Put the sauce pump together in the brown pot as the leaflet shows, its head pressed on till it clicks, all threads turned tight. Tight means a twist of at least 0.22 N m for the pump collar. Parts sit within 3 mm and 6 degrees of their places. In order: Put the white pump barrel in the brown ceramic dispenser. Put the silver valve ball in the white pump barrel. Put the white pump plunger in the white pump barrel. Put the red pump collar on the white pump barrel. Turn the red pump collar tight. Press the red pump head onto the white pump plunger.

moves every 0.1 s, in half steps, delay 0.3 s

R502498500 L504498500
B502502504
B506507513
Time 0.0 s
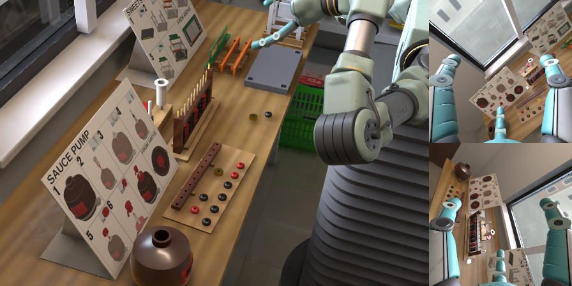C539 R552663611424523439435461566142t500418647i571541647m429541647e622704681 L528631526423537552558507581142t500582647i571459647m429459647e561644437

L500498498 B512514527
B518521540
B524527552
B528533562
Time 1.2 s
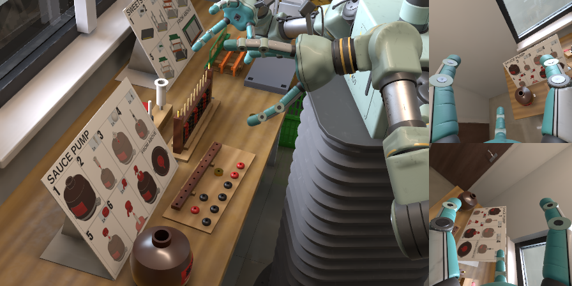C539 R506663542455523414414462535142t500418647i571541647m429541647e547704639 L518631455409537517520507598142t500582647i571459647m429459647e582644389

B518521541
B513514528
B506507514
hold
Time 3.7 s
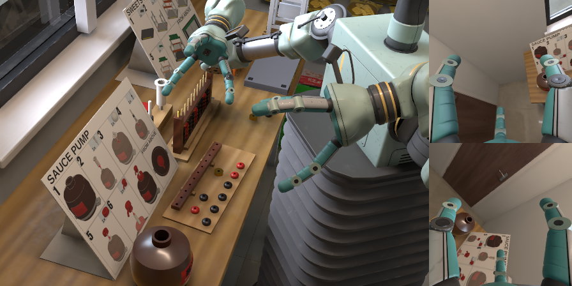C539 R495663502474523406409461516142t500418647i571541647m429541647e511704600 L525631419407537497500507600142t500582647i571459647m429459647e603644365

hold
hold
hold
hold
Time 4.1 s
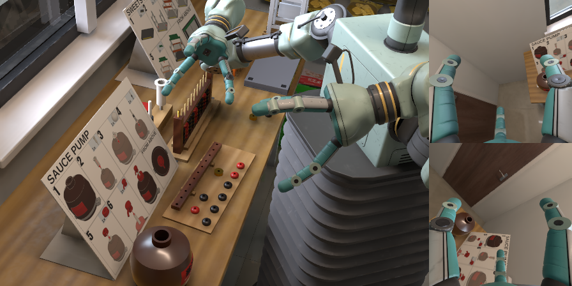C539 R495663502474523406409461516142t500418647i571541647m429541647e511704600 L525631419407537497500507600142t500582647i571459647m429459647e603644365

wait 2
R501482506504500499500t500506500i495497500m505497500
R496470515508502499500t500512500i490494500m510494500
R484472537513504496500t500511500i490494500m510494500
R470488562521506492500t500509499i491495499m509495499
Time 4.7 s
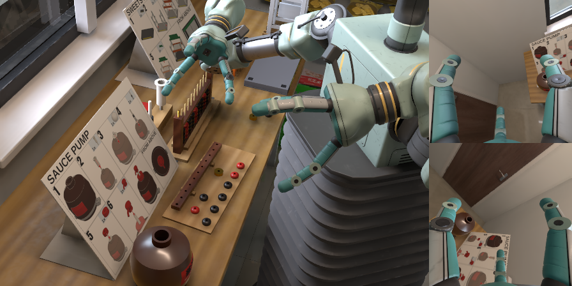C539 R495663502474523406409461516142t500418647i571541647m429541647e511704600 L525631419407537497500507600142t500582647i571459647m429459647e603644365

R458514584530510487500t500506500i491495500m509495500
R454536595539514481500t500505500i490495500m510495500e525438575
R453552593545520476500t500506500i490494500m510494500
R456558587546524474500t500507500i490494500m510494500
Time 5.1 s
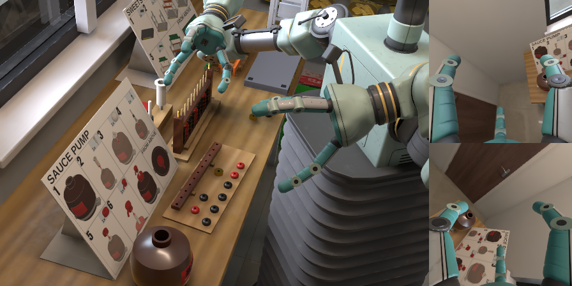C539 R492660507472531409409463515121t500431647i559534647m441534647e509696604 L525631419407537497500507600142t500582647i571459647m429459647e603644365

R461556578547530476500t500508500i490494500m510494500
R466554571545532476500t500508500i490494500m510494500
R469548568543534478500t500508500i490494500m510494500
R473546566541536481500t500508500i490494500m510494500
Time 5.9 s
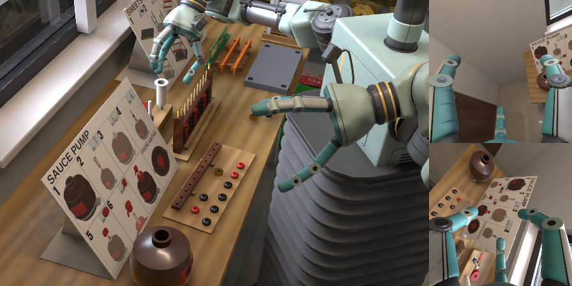C539 R478678536466577446407478528073t500449647i536521647m464521647e514675621 L525631419407537497500507600142t500582647i571459647m429459647e603644365

R480548585533552490500t500506499i490494497m510494497
R482550596531556491500t500503500i499500500m501500500
R483554613522560488500t500508498i492495497m508495497
R486554630513562481500t500502500i504502501m496502501
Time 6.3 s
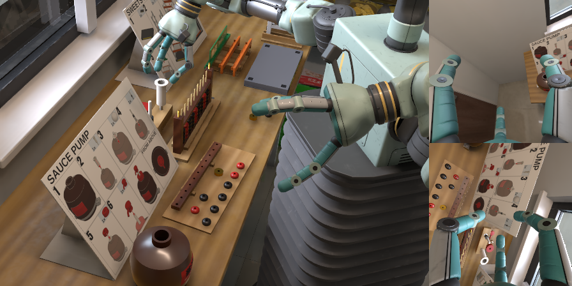C539 R473687548462589474414477547056t500462647i530517647m470517647e514668622 L525631419407537497500507600142t500582647i571459647m429459647e603644365

R492552639502560475500
R498548642495554470500
R503546633493544471500
R503544621493536471500
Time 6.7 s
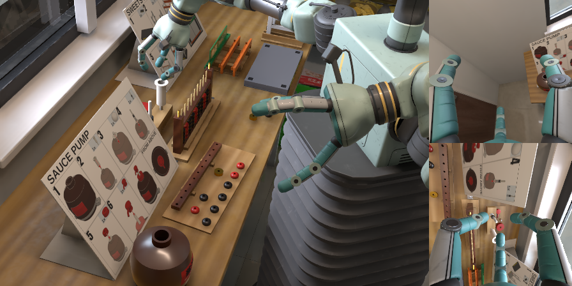C539 R470697568465594500433475570042t500468646i524514645m476514645e518666627 L525631419407537497500507600142t500582647i571459647m429459647e603644365

R503548609493528473500
R503554599492522475500
R504562583493516481500
R505564564493512485500
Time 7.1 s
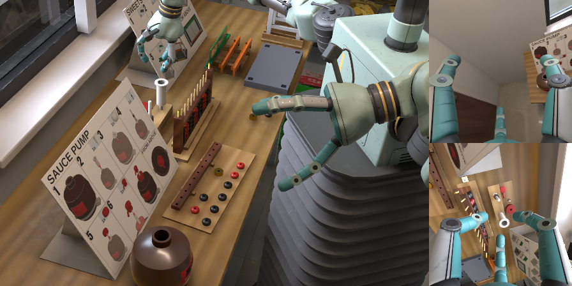C539 R470706591483599504453488587051t500466646i529516646m471517646e529665635 L525630419407537497500507600142t500582647i571459647m429459647e603644365

R505562540496506490500
R504554522
R501542508500500498500
R502528502
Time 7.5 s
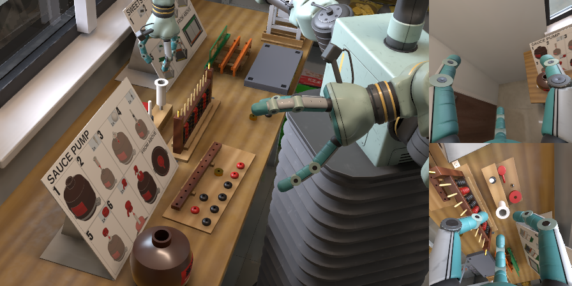C539 R470716606497600501462498592051t500466646i529517646m471517646e534665639 L525631419407537497500507600142t500582647i571459647m429459647e603644365

R502514500
hold
hold
hold
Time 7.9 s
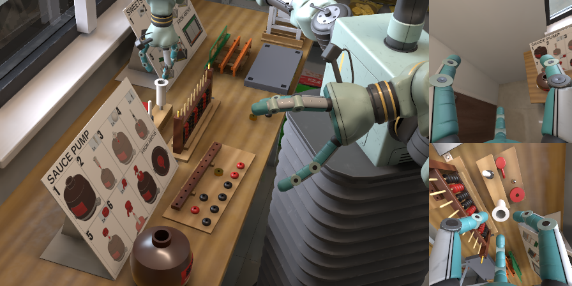C539 R470725609500600500463500593051t500466646i529517646m471517646e535666639 L525631419407537497500507600142t500582647i571459647m429459647e603644365

hold
hold
R504496497
R504494497
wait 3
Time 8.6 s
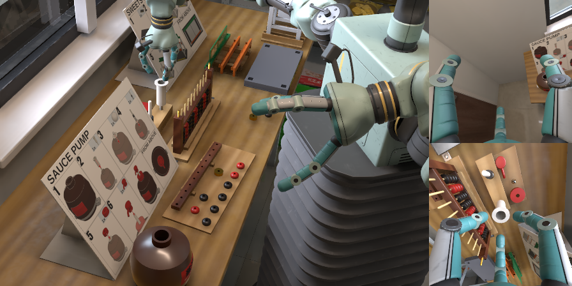C539 R471726609500600500463500593051t500466646i529517646m471517646e535667639 L525631419407537497500507600142t500582647i571459647m429459647e603644365

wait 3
R502518500
R502540500
R502558500
R502560500t500503500i496498500m504498500
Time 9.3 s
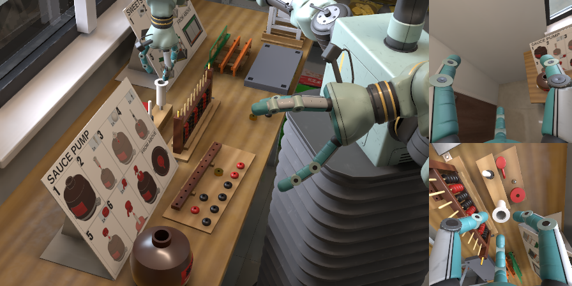C539 R471725609500600500463500593051t500466646i529517646m471517646e535666639 L525631419407537497500507600142t500582647i571459647m429459647e603644365

R502548500t500511500i490494500m510494500
R504534499t500511500i490494500m510494500
R504518499500500500500t500511500i489494500m511494500
Rt500501500i497499499m503499499
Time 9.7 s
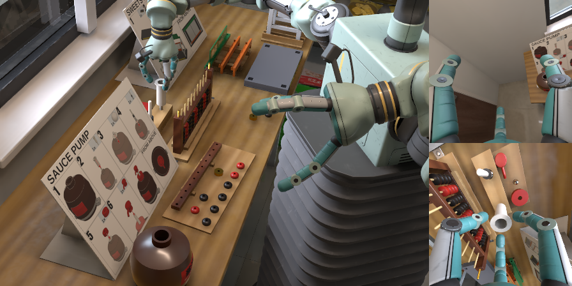C539 R470735609500600500463500593047t500468646i528516647m472516647e535669638 L525631419407537497500507600142t500582647i571459647m429459647e603644365

Rt500506498i491495496m509495496
Rt500511495i485492492m515492492
Rt500515493i482490490m518490490
Rt500513494
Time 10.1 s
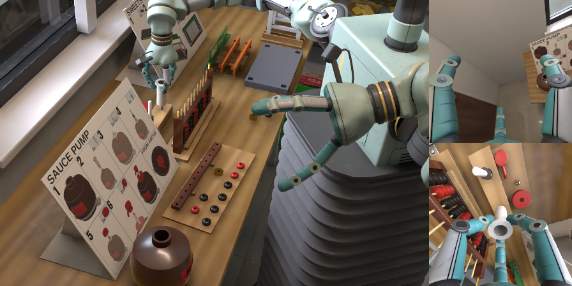C539 R471739609500600500463500593027t500478646i518510646m482510646e534670638 L525631419407537497500507600142t500582647i571459647m429459647e603644365

R502496500
R502494500
R502480500
R502462500
R502438500
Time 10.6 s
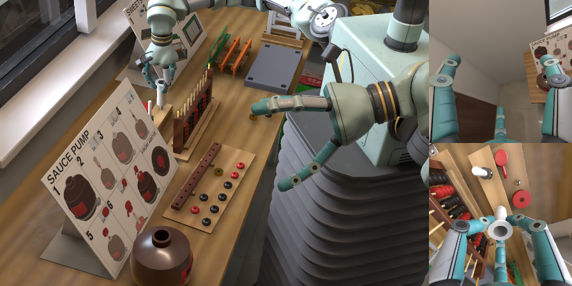C539 R471739609500600500463500593022t500481645i517509645m483509645e534670638 L525631419407537497500507600142t500582647i571459647m429459647e603644365

R504418497501500504500
R504396487504500510500
R505384473507500515500
R507382456507500519500
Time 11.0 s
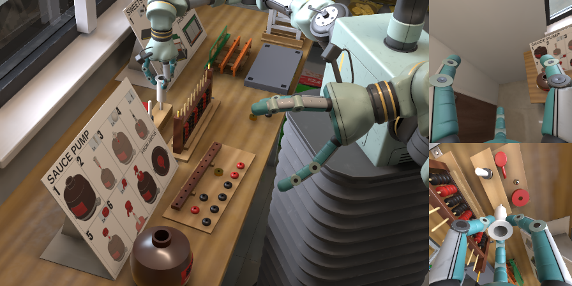C539 R470734609500600500463500593022t500481645i517509645m483509645e535669638 L525631419407537497500507600142t500582647i571459647m429459647e603644365

R510392443508500523500
R510404429508500525500
R510414419507500527500
R512420405503500528500
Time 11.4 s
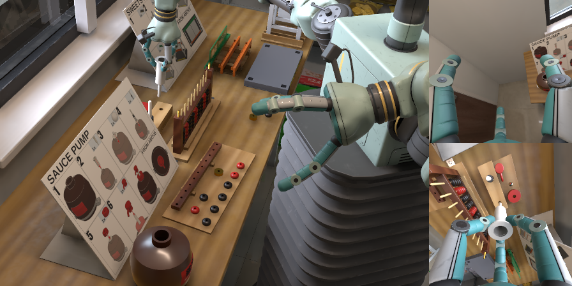C539 R471716606492600503463495593022t500481645i517509645m483509645e536664639 L525630419407537497500507600142t500582647i571459647m429459647e603644365

R514424392501500528500
R515430376497500527500e429492452
R513434366494498523500e421476443 Le496502501
R513440364489498516500e420460435 Le496502501
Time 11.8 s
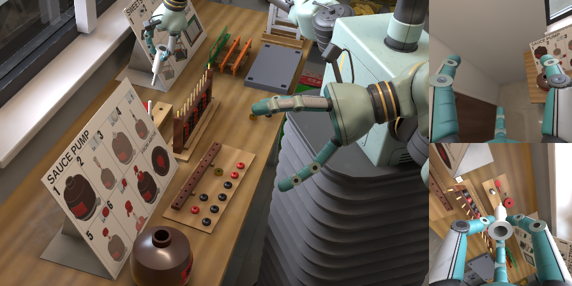C539 R472700593477597507465485592022t500481645i517509645m483509645e532663637 L525631419407537497500507600142t500582647i571459647m429459647e603644365

R513446366487496508500e420454427
R514454370486496502500e423458422
R512460372486496500500e426460413
R510466372486498498500e430468411
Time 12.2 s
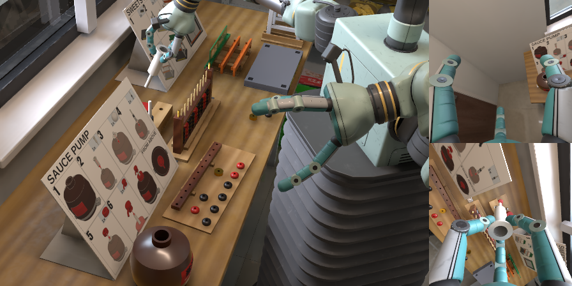C539 R473688570463593504467483593022t500481645i517509645m483509645e519660628 L525631419407537497500507600142t500582647i571459647m429459647e603644365

R510468372486498498500e433474404
R512474372486498498500e438478399
R512480372486496498500i483491491m518491491e446480400
R512486372485496496500e449492395
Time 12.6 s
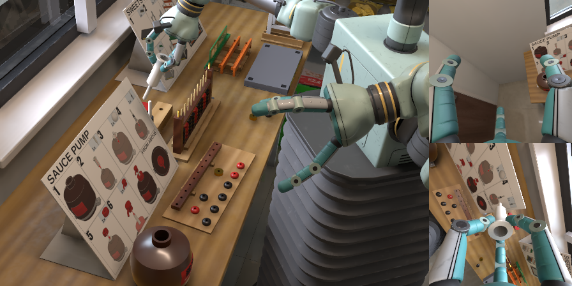C539 R475681547462592496465490593022t500481645i517509645m483509645e507652614 L525631419407537497500507600142t500582647i571459647m429459647e603645365

R512490370487496496500
R512496370489498494500
R510502372490498492500
R509506379494498487500
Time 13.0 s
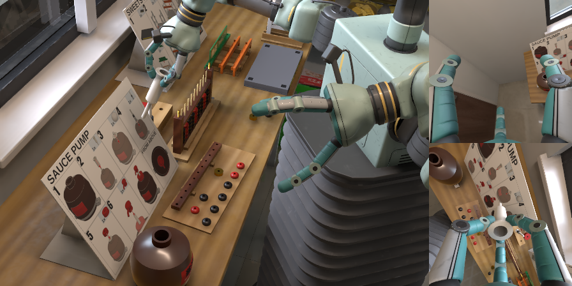C539 R476678524463592488464498593022t500481645i517510645m483510646e497648597 L525631419407537497500507600142t500582647i571459647m429459647e603645365

R509508387497498484500
R509510399503498481500
R509512409505498481500e492504396
R506512418507498483500e496508407
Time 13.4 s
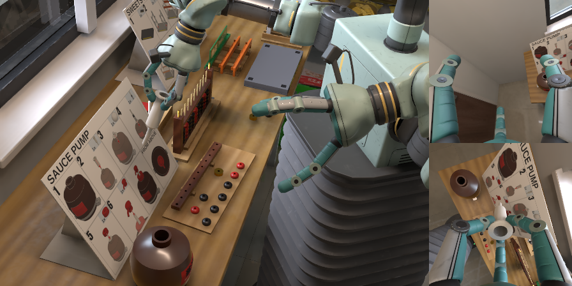C539 R478678502468593483463505593022t500481645i517510645m483510646e490648577 L525631419407537497500507600142t500582647i571459647m429459647e603644365

R507514424507500483500
R506514430507500484500
R504516432507500484500
R505518436508500486500
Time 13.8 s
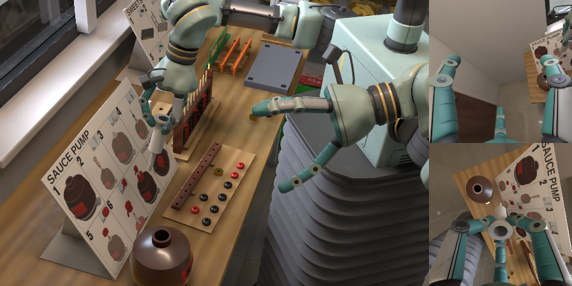C539 R479681484480597485462506592022t500481645i517510645m483510646e488649559 L525631419407537497500507600142t500582647i571459647m429459647e603645365

R505518438508500488500
R506522440508500488500
R504526442508500488500
R505536446508500490500
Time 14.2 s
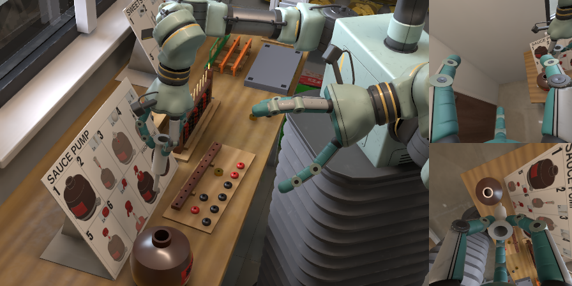C539 R480684472489599490463505593022t500481645i517510645m483510646e489648544 L525631419407537497500507600142t500582647i571459647m429459647e603644365

R504542451509500492500
R504546463507500493500
R504546477505500495500m518491490
R503538491
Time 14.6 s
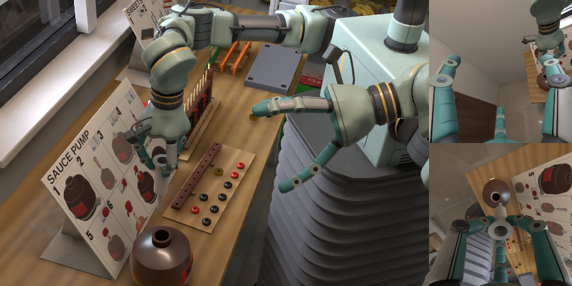C539 R481689461497600496463503593022t500481645i517510645m483510646e492648532 L525631419407537497500507600142t500582647i571459647m429459647e603644365

R502528500
R502514502
Re503516491
hold
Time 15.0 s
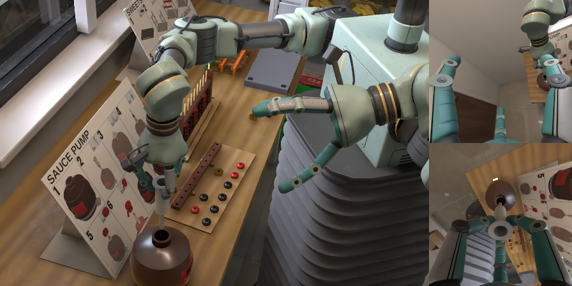C539 R481697456500600500463500593022t500481645i517510645m483510646e495652524 L525631418407537497500507600142t500582647i571459647m429459647e603644365

hold
hold
hold
hold
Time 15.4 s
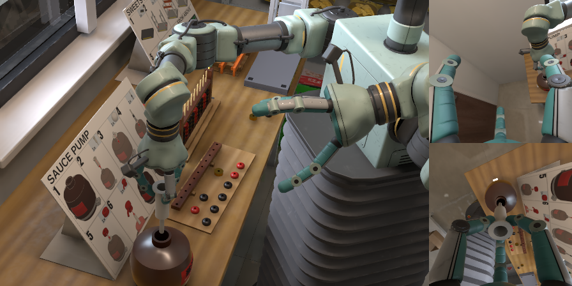C539 R482699456500600500463500593022t500481645i517510645m483510646e495654524 L525631419407537497500507600142t500582647i571459647m429459647e602645365

hold
hold
hold
R501498508
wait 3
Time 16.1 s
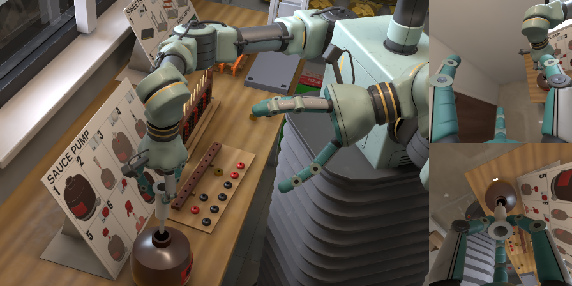C539 R482699456500600500463500593022t500481645i517510645m483510646e495655524 L525631419407537497500507600142t500582647i571459647m429459647e602645366

hold
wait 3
R502504502502500500500
R502514500506500497500t500511496i482492491m519492490
R502534500
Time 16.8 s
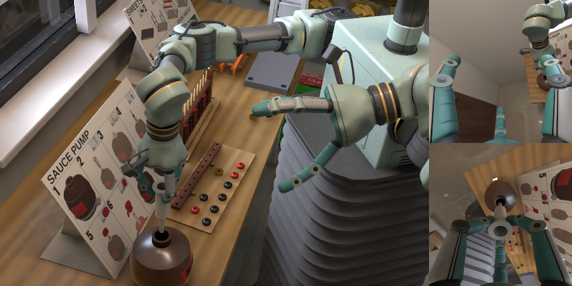C539 R481699456500600500464500593022t500481645i517510645m483510646e494655525 L525631419407537497500507600142t500582647i571459647m429459647e602645366

R500550500506500499500
R500562502
R501564504
R503564504
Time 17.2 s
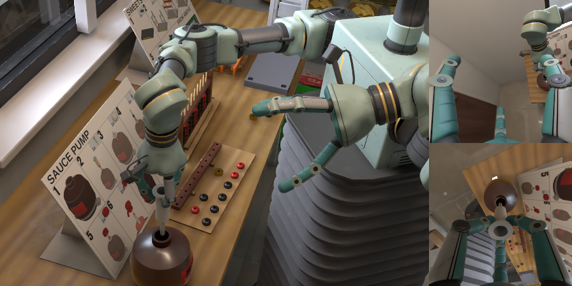C539 R481703456501600503464498593022t500481646i517510646m484510646e495656523 L525631419407537497500507600142t500582647i571459647m429459647e602645366

R503562504
R503562504
R503564504
R503558504
